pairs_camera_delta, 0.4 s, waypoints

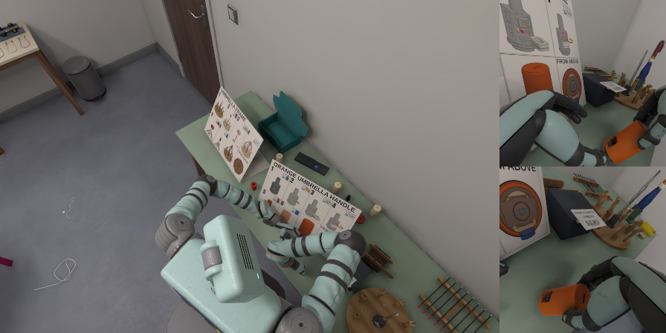R 190 418 1276, 1 35 94, 82 54 -21, 32, tips 13 16 104, 17 61 105, 4 60 105. L 185 342 1331, 20 97 -12, -98 19 -6, 52, tips 13 -7 105, 18 -72 105, 3 -72 105. Base. Camera 1382, -5 -54 -84

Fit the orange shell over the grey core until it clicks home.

R: position x=+3 y=-9 z=+4 rotation rx=-7.4 ry=-1.4 rz=+1.4 grip=-15 thumb thumb_x=+2 thumb_y=+14 thumb_z=-2 index index_x=+0 index_y=-10 index_z=-2 middle middle_x=+0 middle_y=-4 middle_z=-1 | L: position x=+0 y=+0 z=+0 grip=+1 thumb thumb_x=+0 thumb_y=+0 thumb_z=+0 index index_x=+0 index_y=+0 index_z=+0 middle middle_x=+0 middle_y=+0 middle_z=+0 | base forward=+0 left=+0 turn_left=+0.0
